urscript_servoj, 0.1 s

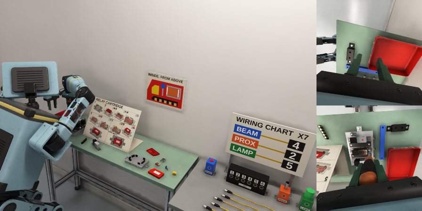R joints 154 -1 -100 74 -56 90 61, 478 66 190, 0 0 -100, -19 98 0, 29. L joints 137 54 -85 112 105 -103 -30, 462 261 132, 0 0 -100, 100 1 0, 40. Torso joints 336. Base. Camera -690 -1332 979, 80 44 -40, 51 -86 6
servoj([2.6940, -0.0118, -1.7441, 1.2996, -0.9824, 1.5678, 1.0719]) # right
rq_move(188) # right
servoj([2.3841, 0.9457, -1.4777, 1.9526, 1.8326, -1.7892, -0.5185]) # left
rq_move(162) # left
set_torso([0.336])
set_base([0.000, 0.000, 0.0000])

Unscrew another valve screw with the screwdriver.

servoj([2.7514, -0.0263, -1.8287, 1.2976, -0.9013, 1.5172, 1.5571]) # right
rq_move(255) # right
servoj([2.3826, 0.9456, -1.4786, 1.9529, 1.8314, -1.7878, -0.5186]) # left
set_base([0.000, 0.000, -0.0001])
